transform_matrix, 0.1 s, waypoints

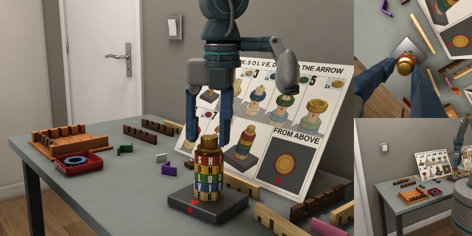R 622 -47 140, 0 -1 -100, 91 -42 0, 42. Base. Camera 421 -677 340, 18 95 -24, 98 -19 0
matrix: 0.424 0.906 0.001 0.622 0.906 -0.424 -0.008 -0.047 -0.006 0.004 -1.000 0.140; gripper: 0.042
base: 0.000 0.000 0.000

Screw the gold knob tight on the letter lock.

matrix: 0.166 0.986 0.003 0.622 0.986 -0.166 -0.006 -0.042 -0.006 0.004 -1.000 0.139
base: 0.000 0.001 -0.001
